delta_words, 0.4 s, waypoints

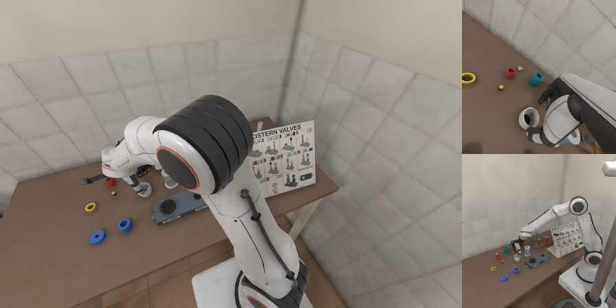R -388 655 473, 0 100 -1, -39 1 92, 43, tips 21 22 177, 21 110 178, 9 62 106, -14 57 94, -30 56 85. Base. Camera 737, 0 71 70, 100 0 0

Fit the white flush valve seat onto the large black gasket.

R left 1 down 25 cw 1 close 1t500502500i500499500m500499500r500501500l500500500 B500500500
